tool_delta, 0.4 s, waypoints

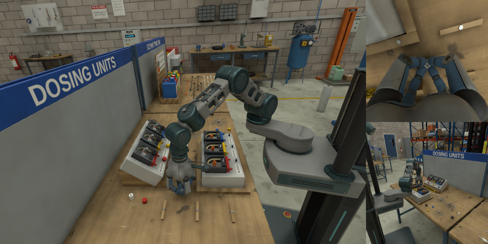R -34 588 535, 0 100 0, -90 0 -44, 11, tips 0 -15 157, 16 0 157, 0 16 157, -14 0 157. Base. Camera 612, -2 46 89, 100 5 0

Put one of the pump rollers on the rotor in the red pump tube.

R500500496500500500489t500504498i493500496m500492496r508500496 B500500500
